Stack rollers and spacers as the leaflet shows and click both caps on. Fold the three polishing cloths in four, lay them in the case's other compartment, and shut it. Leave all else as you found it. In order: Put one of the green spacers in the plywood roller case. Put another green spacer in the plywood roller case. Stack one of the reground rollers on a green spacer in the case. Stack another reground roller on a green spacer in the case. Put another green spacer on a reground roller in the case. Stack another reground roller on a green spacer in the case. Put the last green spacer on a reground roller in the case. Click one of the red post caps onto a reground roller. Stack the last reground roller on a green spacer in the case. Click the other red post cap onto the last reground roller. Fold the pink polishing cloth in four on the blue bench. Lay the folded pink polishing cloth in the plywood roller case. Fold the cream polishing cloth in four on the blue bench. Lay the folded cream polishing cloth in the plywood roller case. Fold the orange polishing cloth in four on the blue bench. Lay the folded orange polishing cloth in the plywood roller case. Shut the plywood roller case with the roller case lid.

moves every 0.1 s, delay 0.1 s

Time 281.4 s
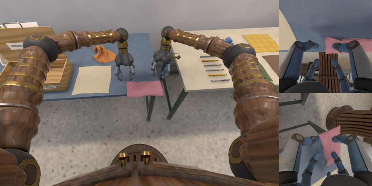C559 R537680398487590459421466450067t500456679i544500679m500543679r457500679e604590345 L473678390502593463567526569070t500545679i544500679m500455679r456500679e404579345

R508499493502515503500 L482495483506500500500
R508500492503515503500 L482495483506500500500
R507500492503515504500 L482495484506500500500
R507500492503515504500 L482495483506500500500
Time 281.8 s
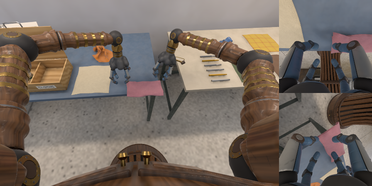C559 R540679396474591467413463468067t500456679i544500679m500543679r457500679e617592337 L465675384501596474567519572070t500545679i545500679m500455679r456500679e390574340

R507500493503515504500 L483495483507500500500
R507499493503515504500e522508479 L483495483507500500500
R507499492503515504500e521507479 L482496483506500500500
R507500492503515503500e520508478 L482496483506500500500
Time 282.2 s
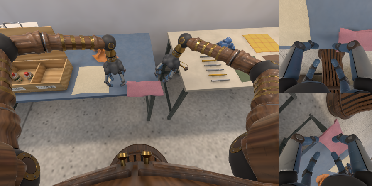C559 R543680394463590479409460487067t500456679i544500679m500543679r457500679e629596327 L458674377501599484567511574070t500545679i545500679m500455679r456500679e377569334

R507501491502515503500e519509477 L482496483506500500500
R507500492502515504500e518509476 L483496483506500500500
R507499492503515504500 L483497483507500501500
R507500492503515503500 L483499483507500501500
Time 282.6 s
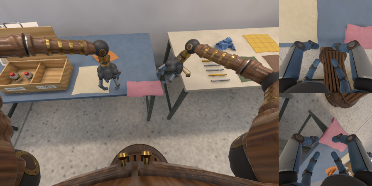C559 R546680391455589492411455507067t500456679i544500679m500543679r457500679e639599316 L450673371501600495567504574070t500545679i545500679m500455679r456500679e367564327

R507500492503515503500 L483502483506500500500
R506500492503514504500 L483503484506500500500
R506501492503514504500 L483505483506500501500
R506502492502515503500e511509476 L484507482506500501500
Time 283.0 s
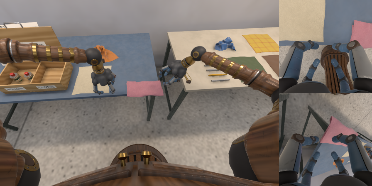C559 R549681389450586507417450524067t500456679i544500679m500543679r457500679e646603303 L443674365500600505567496574070t500545679i545500679m500455679r456500679e358562319

R504504492497512504500e505508485 L485507483506500500500
R503508493492509506500e499511493 L484508483506500500500
R501511495490507506500 L484508483507500501500
R500513494488507506500 L484508483507500501500
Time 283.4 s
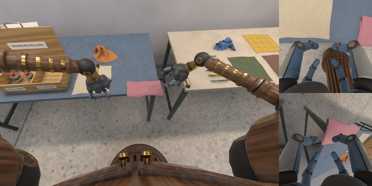C559 R550683386446583510426447542068t500456679i544500679m500544679r457500679e649607295 L436677358499599515567490574070t500545679i545500679m500455679r456500679e351562312

R501513494488507507500 L484507483506500500500
R501513494488506507500 L484508483506500500500
R501513494488506506500 L485508482507500501500
R499514494488506506500 L486507483506500501500
